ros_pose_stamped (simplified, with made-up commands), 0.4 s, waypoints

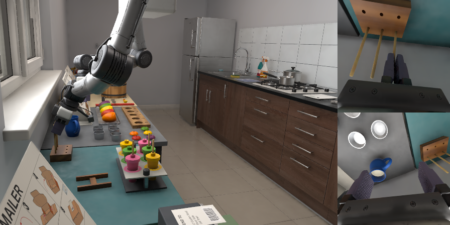R 244 -183 985, 1 15 -99, 18 97 15, 94. L 355 48 906, 44 -4 -90, 9 100 0, 5. Base. Camera 265 1199 1262, -30 -92 -24, -95 30 4
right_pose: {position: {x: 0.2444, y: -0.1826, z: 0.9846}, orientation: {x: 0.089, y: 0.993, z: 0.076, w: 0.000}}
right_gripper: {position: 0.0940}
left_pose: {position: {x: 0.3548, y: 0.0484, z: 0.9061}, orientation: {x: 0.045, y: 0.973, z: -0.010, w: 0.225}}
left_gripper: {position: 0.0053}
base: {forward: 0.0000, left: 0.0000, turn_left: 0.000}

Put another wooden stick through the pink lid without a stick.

left_pose: {position: {x: 0.3549, y: 0.0486, z: 0.9126}, orientation: {x: 0.045, y: 0.973, z: -0.010, w: 0.224}}
left_gripper: {position: 0.0000}
